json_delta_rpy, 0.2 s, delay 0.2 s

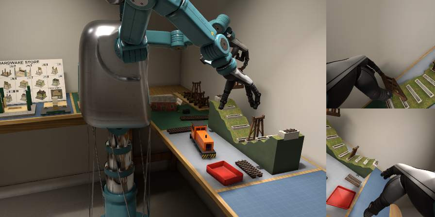R 372 -430 307, 0 0 -100, 100 0 0, 96, tips 15 -12 123, 21 106 124, 4 106 125. L 584 -3 357, 0 0 -100, -99 -13 0, 37, tips 15 -10 124, 15 -79 125, 6 -45 63. Base. Camera -89 -1286 608, 22 92 -32, 97 -22 2

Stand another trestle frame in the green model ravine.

{"left": {"grip": 0.23}, "base": {"forward": 1.6, "left": -28.0, "turn_left": 0.0}}
